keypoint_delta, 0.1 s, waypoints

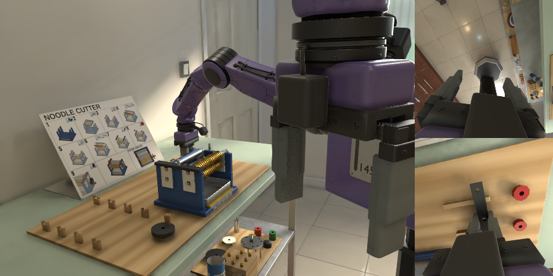R -92 424 1245, -1 100 0, 51 0 86, 21. L 98 138 268, 0 100 0, -46 0 89, 94. Base. Camera 456, -1 26 97, 100 4 0

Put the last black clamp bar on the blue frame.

R510451480511499518489499482 L500500500 B500500500
